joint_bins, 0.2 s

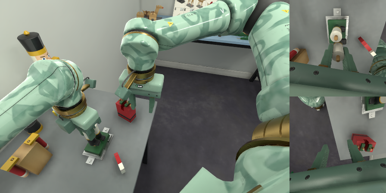R joints 124 56 -107 130 -111 99 -86, 409 -219 160, -2 1 -100, 79 61 -1, 47. L joints 84 2 -71 93 124 -140 -109, 458 -45 118, 0 2 -100, -92 -39 -1, 23. Torso joints 216. Base. Camera 185 -50 499, 54 -43 -72, -62 -78 0

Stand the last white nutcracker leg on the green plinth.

128 128 128 128 128 128 128 108 127 128 128 128 127 128 127 30 128 128 128 128
